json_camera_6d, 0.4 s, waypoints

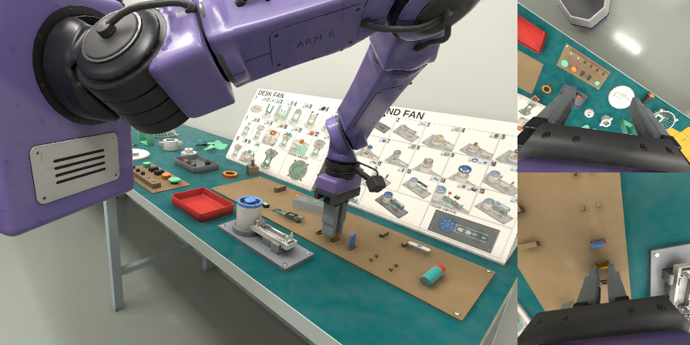R 158 120 696, -6 95 31, -73 16 -66, 17. L -406 -313 917, -6 95 31, -90 -19 38, 94. Base. Camera 342, 6 -95 -31
{"right": {"position": [0.158, 0.120, 0.696], "rotation": [0.677, 0.266, -0.686, -0.733, 0.163, -0.661], "gripper": 0.017}, "left": {"position": [-0.406, -0.313, 0.917], "rotation": [-0.422, 0.254, -0.870, -0.904, -0.186, 0.384], "gripper": 0.094}, "base": [0.000, 0.000, 0.000]}

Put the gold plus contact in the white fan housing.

{"right": {"position": [0.158, 0.081, 0.681], "rotation": [0.678, 0.267, -0.685, -0.733, 0.163, -0.661], "gripper": 0.008}, "left": {"position": [-0.406, -0.313, 0.917], "rotation": [-0.422, 0.254, -0.870, -0.904, -0.186, 0.384], "gripper": 0.094}, "base": [0.000, 0.000, 0.000]}
